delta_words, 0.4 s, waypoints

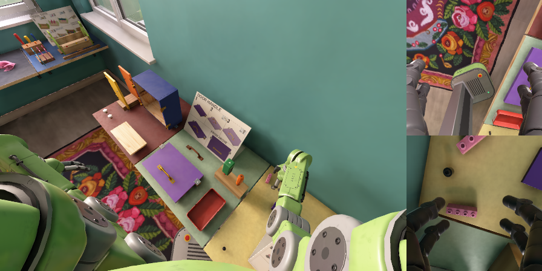R 410 877 300, 0 100 -1, -36 -1 -93, 76, tips 18 -46 147, 18 46 146, -18 46 147, -18 -45 147. L -531 627 206, 0 100 0, 51 0 86, 126, tips 18 74 147, 18 -74 147, -18 -74 147, -18 74 147. Base. Camera 955, 0 82 57, 100 0 0

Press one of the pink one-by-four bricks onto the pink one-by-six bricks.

R left 24 down 11 away 46 cw 11t500501500i500500500m500501500r500501500 L right 0 B500500500
